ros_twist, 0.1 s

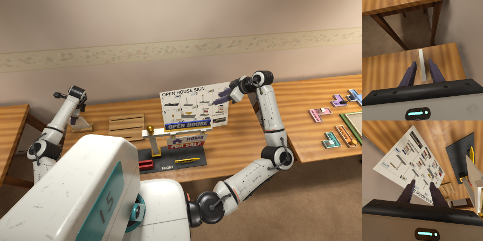R 532 -420 314, 34 40 -85, -76 65 0, 50. L 625 403 132, 1 50 -86, 100 -2 0, 42. Base. Camera 34 -135 1008, 49 -9 -87, -15 -99 2

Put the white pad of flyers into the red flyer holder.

right_twist: {linear: {x: 0.000, y: 0.000, z: 0.000}, angular: {x: 0.00, y: 0.00, z: 0.00}}
right_gripper: {position: 0.050}
left_twist: {linear: {x: 0.001, y: -0.003, z: -0.004}, angular: {x: 0.00, y: 0.00, z: 0.00}}
left_gripper: {position: 0.042}
cmd_vel: {linear: {x: 0.000, y: 0.000}, angular: {z: 0.00}}
